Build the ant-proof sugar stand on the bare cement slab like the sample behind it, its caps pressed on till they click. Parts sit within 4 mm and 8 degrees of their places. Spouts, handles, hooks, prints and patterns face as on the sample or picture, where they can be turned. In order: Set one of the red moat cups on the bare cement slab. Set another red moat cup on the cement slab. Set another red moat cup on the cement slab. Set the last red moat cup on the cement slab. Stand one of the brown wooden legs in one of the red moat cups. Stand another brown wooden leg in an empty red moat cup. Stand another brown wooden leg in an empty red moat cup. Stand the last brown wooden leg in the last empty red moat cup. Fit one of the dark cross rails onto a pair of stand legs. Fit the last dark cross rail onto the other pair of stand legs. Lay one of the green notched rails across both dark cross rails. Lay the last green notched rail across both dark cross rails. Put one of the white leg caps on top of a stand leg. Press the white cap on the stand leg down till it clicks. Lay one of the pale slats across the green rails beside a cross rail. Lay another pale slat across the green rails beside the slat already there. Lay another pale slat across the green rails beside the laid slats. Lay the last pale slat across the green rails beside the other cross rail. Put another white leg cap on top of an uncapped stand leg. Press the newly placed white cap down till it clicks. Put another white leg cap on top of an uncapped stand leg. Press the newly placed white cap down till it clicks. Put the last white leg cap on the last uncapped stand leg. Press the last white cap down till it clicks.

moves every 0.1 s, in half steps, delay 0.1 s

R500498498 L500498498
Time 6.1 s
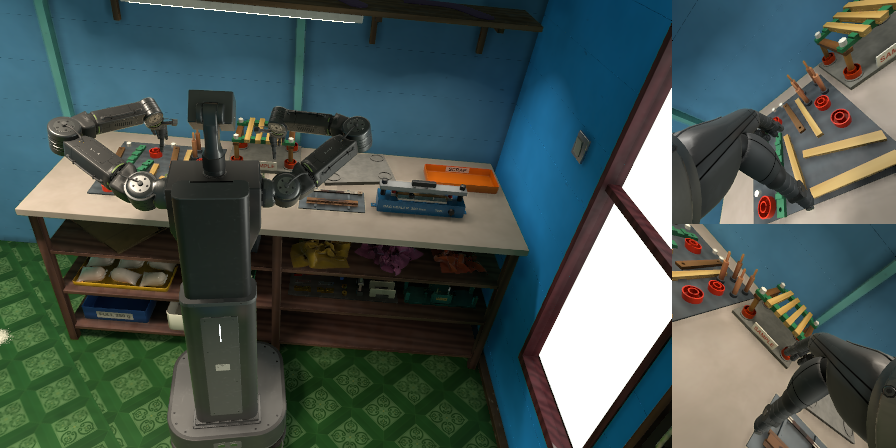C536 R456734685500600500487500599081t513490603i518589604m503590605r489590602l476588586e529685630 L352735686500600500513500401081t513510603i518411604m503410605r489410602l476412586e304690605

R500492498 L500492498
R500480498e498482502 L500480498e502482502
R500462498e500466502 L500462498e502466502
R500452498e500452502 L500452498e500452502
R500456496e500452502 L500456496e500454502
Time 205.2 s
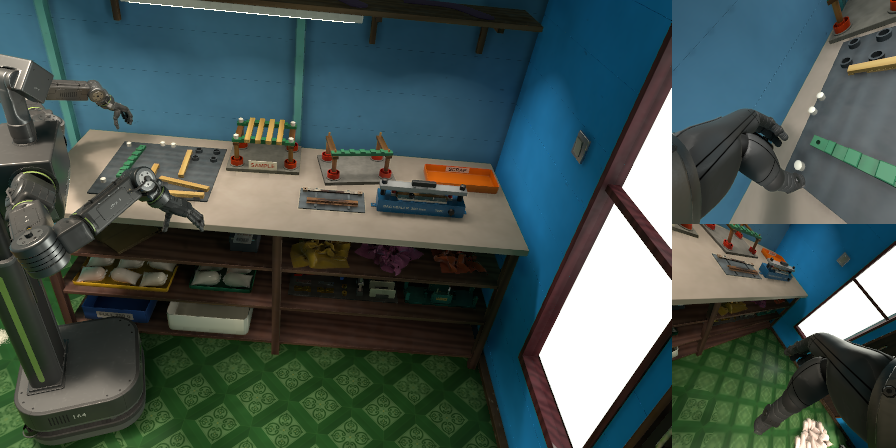C536 R402725547500600500595500530081t513490603i518589604m503590605r489590602l476588586e343692474 L287759764500600499440499420048t512491605i518430605m503431605r489430602l477428592e220699696

L513526467502550499500e495520497
L513526467502550499500e495524497
L513526467500548500500e498528501
L513526467500548500500
L513526467499550498500
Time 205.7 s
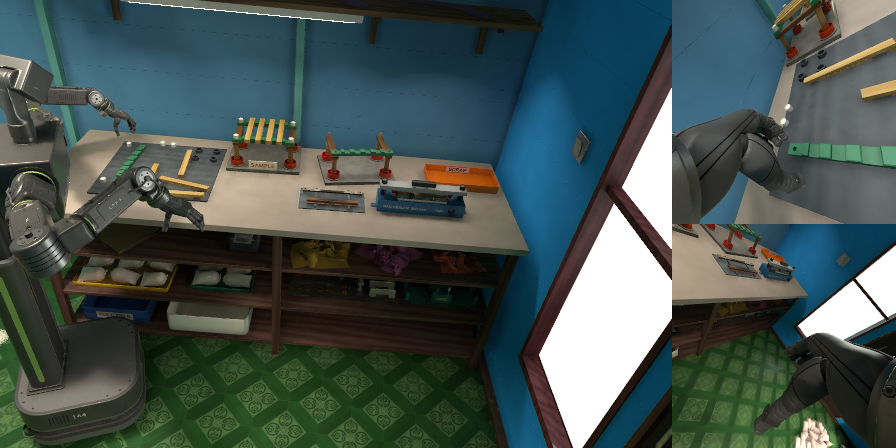C536 R402725547500600500595500530081t513490603i518589604m503590605r489590602l476588586e343692474 L290765757500600499416499446048t512491605i518430605m503431605r489430602l477428592e219704695

L515528466499550498500
L515528466500550500500
L514528464500550500500
L516530464502550499500
L516534462502548499500
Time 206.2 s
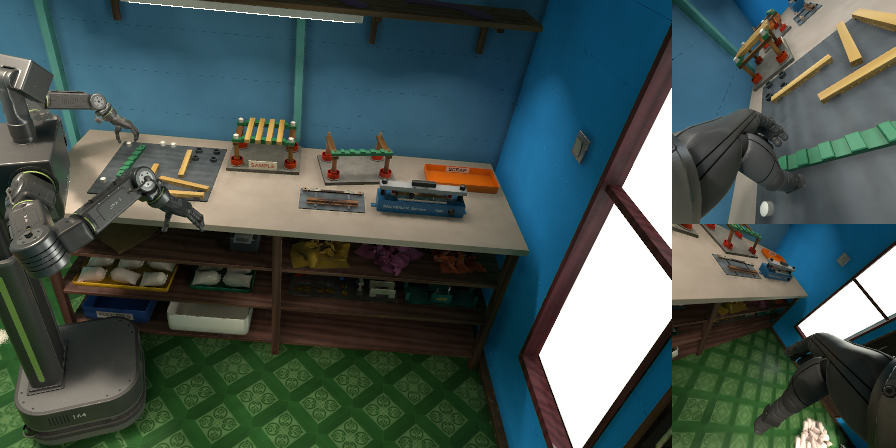C536 R402725547500600500595500530081t513490603i518589604m503590605r489590602l476588586e343692474 L293772750500600499402500481048t512491605i518430605m503431605r489430602l477428592e221709697

L516540462500546500500
L514542464500542500500
L510540472500532500500
L505534482500520500500
L501520489
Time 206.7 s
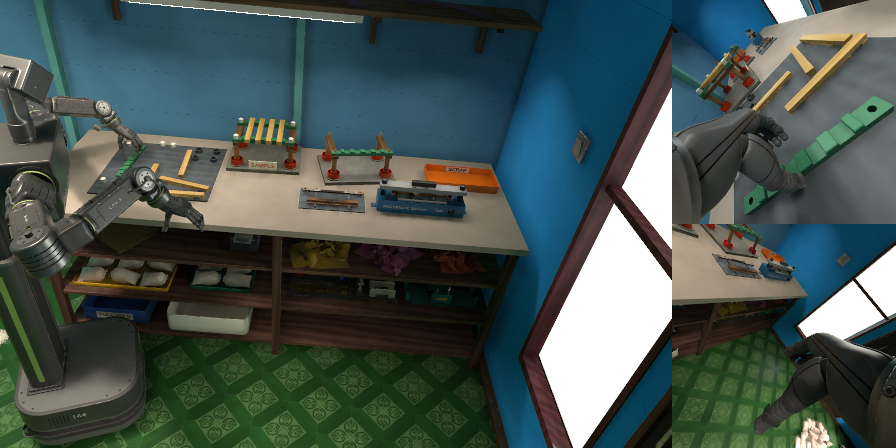C536 R402725547500600500595500530081t513490603i518589604m503590605r489590602l476588586e343692474 L296780744500600500401500511048t512491605i518430605m503431605r489430602l477428592e224713699

L500510494
hold
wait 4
L500500500
hold
hold
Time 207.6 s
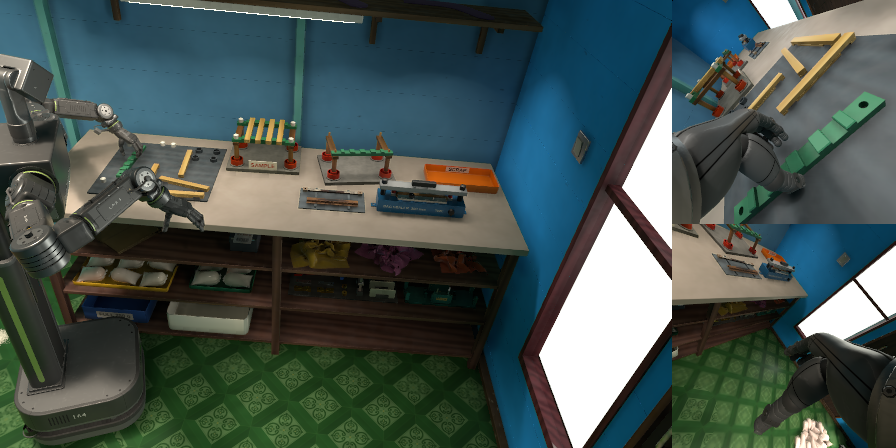C536 R402725547500600500595500530081t513490603i518589604m503590605r489590602l476588586e343692474 L297782743500600500401500513048t512491605i518430605m503431605r489430602l477428592e225713700

hold
L498510499t501498500i500503500m500503500r500503500l500502500
L497522497t501496500i500505500m500505500r500505500l500504500
L495528497i500505500m500505500
L498526499t500496500i500505500m500505500r500505500l500504500
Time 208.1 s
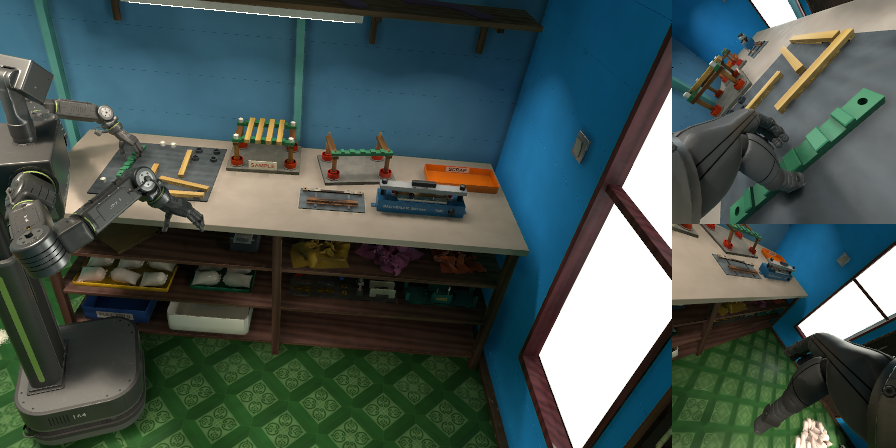C536 R402725547500600500595500530081t513490603i518589604m503590605r489590602l476588586e343692474 L296785743500600500401500513042t513489605i518434605m503435605r489434602l477432592e226714700

L498520499t500496500i500505500m500505500r500505500l500504500
L499516498t500496500i500505500m500505500r500505500l500504500
Lt500496500i500505500m500505500r500505500l500504500
Lt500495500i500505500m500505500r500505500l500504500
Lt500495500i500505500m500505500r500505500l500504500
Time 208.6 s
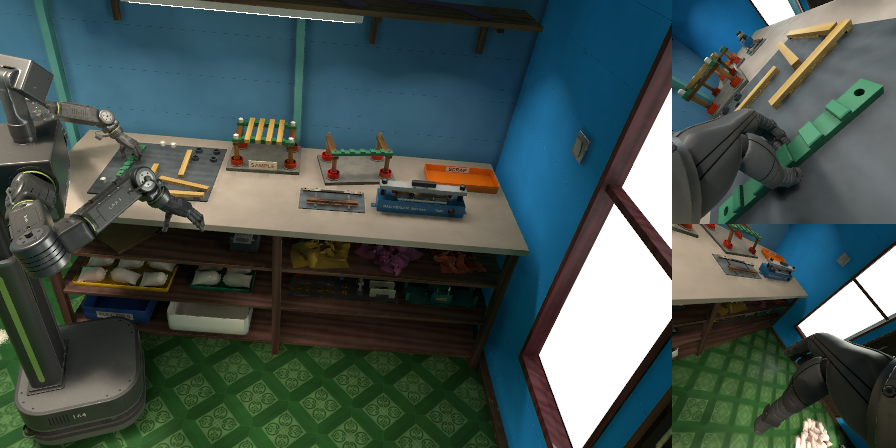C536 R402725547500600500595500530081t513490603i518589604m503590605r489590602l476588586e343692474 L296789743500600500401500513030t513484605i517441605m503441605r489440602l477437592e226714701

Lt500494500i500505500m500505500r500505500l500504500
Lt500494500i500505500m500506500r500505500l500505500
Lt500496499i500501500m500501499r500505500l500507500
Lt500491498i500502499m500501499l500506500
L498496499t500488497i500503499r501501500
